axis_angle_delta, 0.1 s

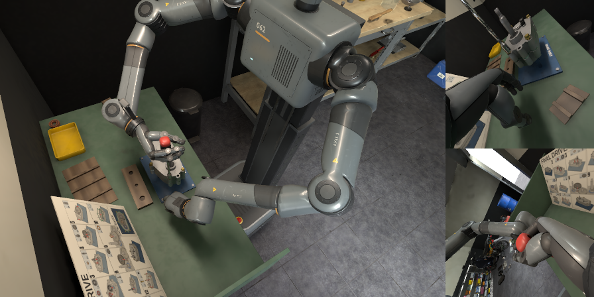R 458 -3 1144, -80 60 -1, 56 74 -37, 4, tips 15 33 125, 24 53 126, 6 53 125, -14 58 122. L 514 71 879, 0 0 -100, -22 97 0, 58, tips 16 -9 124, 27 -84 125, 6 -84 125, -13 -40 67. Base. Camera 698 392 1807, -42 -39 -82, -77 63 10

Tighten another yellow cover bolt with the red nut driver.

right position: 0.7 0.8 -0.1; rotation: 0.02 0.03 -1.00 16.0; gripper: 0.0; thumb: 0.2 0.9 -0.1; index: 0.0 -0.1 0.0; middle: 0.0 -0.2 0.0; ring: 0.1 -0.7 -0.1
left position: -0.1 0.0 0.1; rotation: 0.57 -0.82 0.10 0.1; gripper: 5.8; thumb: 0.0 0.0 0.0; index: 0.1 0.0 0.0; middle: 0.0 0.0 0.0; ring: 0.0 0.0 0.0
base: 0.0 0.0 0.0
